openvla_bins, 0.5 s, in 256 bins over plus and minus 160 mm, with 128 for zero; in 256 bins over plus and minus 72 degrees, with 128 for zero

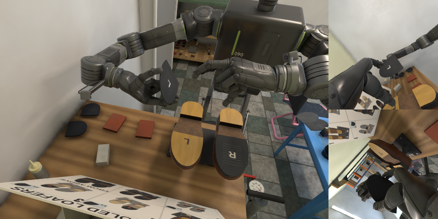R 5 -64 511, 86 -19 -47, 45 72 54, 82, tips 15 1 124, 23 98 126, 6 98 126, -10 43 56, -22 42 51. L 123 -53 488, -66 44 61, 72 61 34, 96, tips 15 12 123, 24 -106 124, 6 -106 125, -10 -41 66, -21 -39 60. Base. Camera 578, 4 -71 -70

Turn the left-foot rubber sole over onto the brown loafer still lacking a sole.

128 128 128 128 128 128 178 128 128 128 128 128 128 128 128 128 128 128 128 128 128 128 71 102 150 137 110 151 255 128 128 128 128 128 128 128 128 128 128 128 128 128 128 128 128 128 128
